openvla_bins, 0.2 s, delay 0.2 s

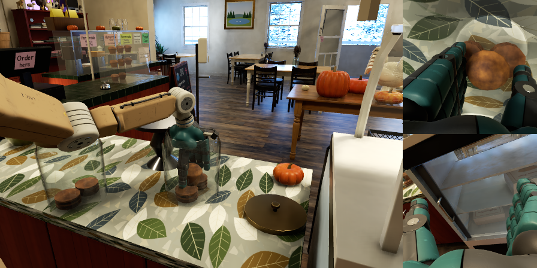R 358 428 156, 28 -18 94, 88 43 -18, 156, tips 0 -96 181, 43 93 184, 14 93 184, -14 93 184, -43 93 184. L -28 111 1022, 14 82 55, -38 56 -73, 90, tips 0 98 179, 43 -18 196, 14 -18 196, -14 -18 196, -43 -18 196. Camera 569, 0 -94 -35

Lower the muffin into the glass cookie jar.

128 128 128 128 128 128 255 128 128 128 128 128 128 128 128 128 128 128 128 128 128 128 128 126 127 128 128 128 148 128 128 128 128 128 128 128 128 128 128 128 128 128 127 128
